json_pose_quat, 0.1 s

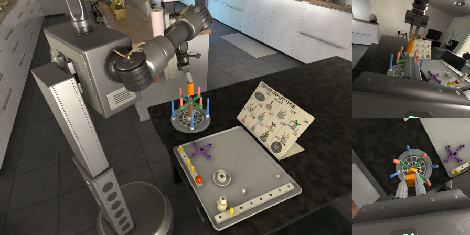R 548 -60 1111, 20 -18 -96, -67 -74 0, 18. L 357 114 1088, 74 -67 0, -67 -74 0, 0. Base. Camera -272 -827 1753, 52 57 -64, 71 -70 -5
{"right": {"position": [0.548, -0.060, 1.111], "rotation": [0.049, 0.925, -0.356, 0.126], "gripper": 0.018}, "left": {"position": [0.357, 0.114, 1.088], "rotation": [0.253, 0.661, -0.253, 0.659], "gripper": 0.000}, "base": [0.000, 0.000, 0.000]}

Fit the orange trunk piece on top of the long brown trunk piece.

{"right": {"position": [0.549, -0.059, 1.104], "rotation": [0.047, 0.925, -0.356, 0.126], "gripper": 0.000}, "left": {"position": [0.357, 0.113, 1.089]}}
